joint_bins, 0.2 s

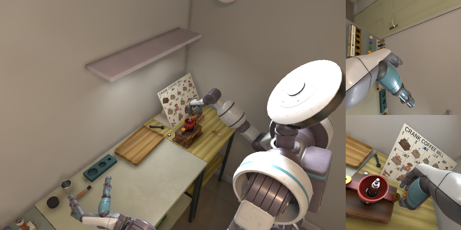R joints 31 29 3 108 23 -87 14, 687 -408 939, 0 0 -100, 99 -16 0, 33, tips 18 31 152, 34 85 155, 9 85 154. L joints 15 20 48 134 49 -66 97, 540 542 1252, 88 -47 11, -47 -80 36, 119, tips 21 14 152, 30 -130 154, 6 -130 154. Torso joints 530. Base. Camera 38 754 2001, 46 -63 -63, -79 -62 4

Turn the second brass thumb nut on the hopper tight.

127 126 125 132 125 126 131 77 129 127 128 128 128 128 128 128 128 128 128 128 128 128 128 128 255 128 128 128 128 128 128 128 128 128 128 128 128 128
